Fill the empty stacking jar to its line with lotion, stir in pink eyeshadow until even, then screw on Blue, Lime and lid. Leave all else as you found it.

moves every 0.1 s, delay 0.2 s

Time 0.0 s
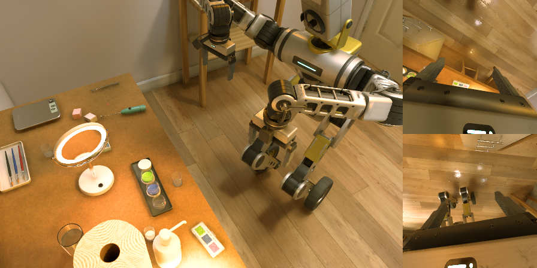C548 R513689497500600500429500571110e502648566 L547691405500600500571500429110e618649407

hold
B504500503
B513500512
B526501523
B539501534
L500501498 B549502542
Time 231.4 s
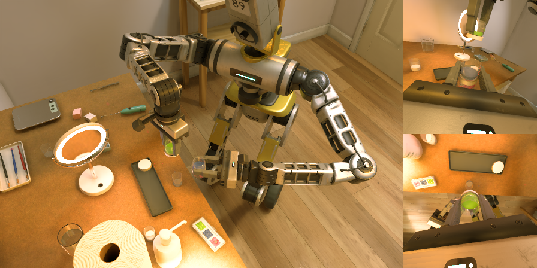C548 R479694411500600500427500569039e449652475 L494711409401500515515500599040e620714407

R518502497500483500500
R519502497500483500500
R519502498500482500500
R519502498500482500500
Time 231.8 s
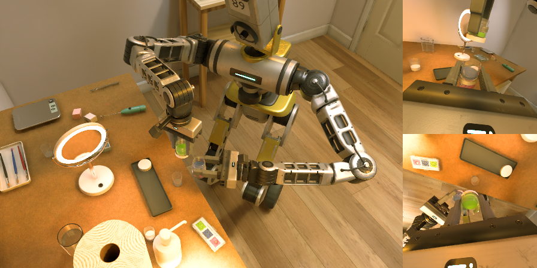C548 R488694410500600500410500544039e453653472 L493711409401500515515500599040e620714407

R518505497500483500500
R516508497500484500500
R511512499500489500500
R505513500
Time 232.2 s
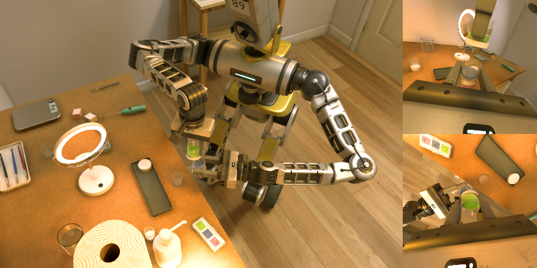C548 R496697409500600500402500519039e456655468 L493711409401500515515500599040e620714407

R501509500500499500500
hold
R500500500
hold
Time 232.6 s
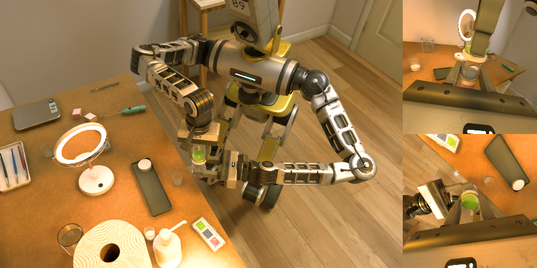C548 R497700409500600500401500514039e456656467 L493711409401500515515500599040e620714407

hold
hold
hold
R500502500
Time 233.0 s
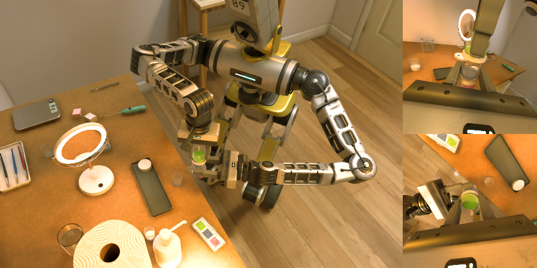C548 R497700409500600500401500515039e456656467 L493711409401500515515500599040e620714407

R499504499
R499505499
R500504500
R500504501
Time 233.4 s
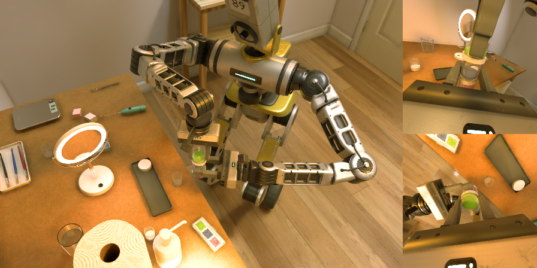C548 R497702408500600500401500515039e456657467 L493711409401500515515500599040e620714407

R500505500
hold
R500501500
hold
